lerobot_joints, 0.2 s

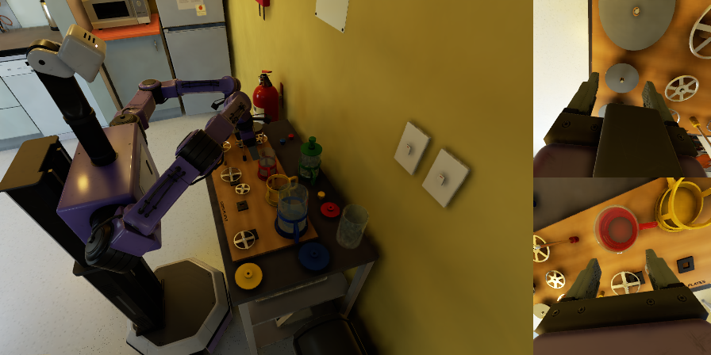R joints 123 -18 62 63 99 87 53, 500 154 139, 22 -3 -98, -15 -99 0, 71. L joints 89 80 90 93 -56 -108 48, 483 479 53, 0 0 -100, 1 -100 0, 71. Torso joints 667. Base. Camera 321 -675 818, 19 69 -70, 96 -29 -3
{"right_j1.pos": 122.9, "right_j2.pos": -17.6, "right_j3.pos": 62.1, "right_j4.pos": 62.8, "right_j5.pos": 98.6, "right_j6.pos": 86.5, "right_j7.pos": 53.0, "right_grip.pos": 76, "left_j1.pos": 89.3, "left_j2.pos": 79.8, "left_j3.pos": 89.8, "left_j4.pos": 92.9, "left_j5.pos": -55.6, "left_j6.pos": -108.1, "left_j7.pos": 48.0, "left_grip.pos": 76, "t1.pos": 667.2, "forward.pos": 0.0, "left.pos": 0.0, "turn_left.pos": 0.0}

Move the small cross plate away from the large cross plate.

{"right_j1.pos": 121.5, "right_j2.pos": -12.6, "right_j3.pos": 62.6, "right_j4.pos": 74.8, "right_j5.pos": 101.2, "right_j6.pos": 82.9, "right_j7.pos": 69.5, "right_grip.pos": 76, "left_j1.pos": 89.4, "left_j2.pos": 79.8, "left_j3.pos": 89.8, "left_j4.pos": 93.0, "left_j5.pos": -55.5, "left_j6.pos": -108.3, "left_j7.pos": 48.2, "left_grip.pos": 76, "t1.pos": 666.5, "forward.pos": 0.0, "left.pos": 0.0, "turn_left.pos": 0.0}
